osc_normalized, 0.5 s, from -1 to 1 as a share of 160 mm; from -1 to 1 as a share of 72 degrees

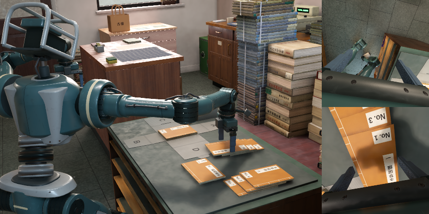R 339 -619 44, 0 1 -100, -82 -57 0, 110. L 370 154 225, 0 0 -100, 67 -74 0, 110. Base. Camera -1055 -912 726, 87 36 -34, 37 -93 -5

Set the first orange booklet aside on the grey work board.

[-0.003, 0.002, -0.049, 0.000, 0.000, 0.000, -1.00, 0.000, 0.000, 0.000, 0.000, 0.000, 0.000, -1.00, 0.000, 0.000, 0.000]
